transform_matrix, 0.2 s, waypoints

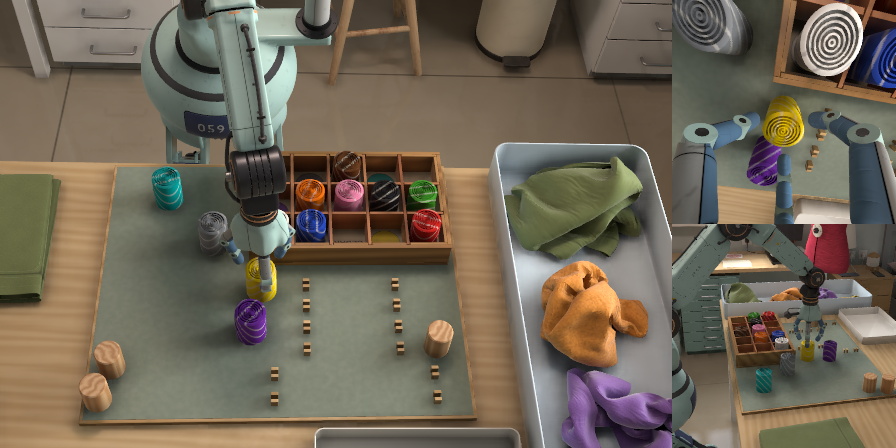R 492 79 917, 0 0 -100, 37 93 0, 63, tips 0 -39 146, 34 20 146, -34 20 146. Base. Camera 1337 86 2206, -58 8 -81, 7 100 5
matrix: -0.928 0.374 -0.001 0.492 0.374 0.928 -0.001 0.079 0.000 -0.001 -1.000 0.917; gripper: 0.063; thumb: 0.000 -0.039 0.146; index: 0.034 0.020 0.146; middle: -0.034 0.020 0.146
base: 0.000 0.000 0.000

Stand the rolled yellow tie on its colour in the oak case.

matrix: -0.924 0.382 0.003 0.492 0.382 0.924 -0.003 0.079 -0.004 -0.002 -1.000 0.905; gripper: 0.054; thumb: 0.000 -0.037 0.146; index: 0.032 0.018 0.146; middle: -0.031 0.018 0.146
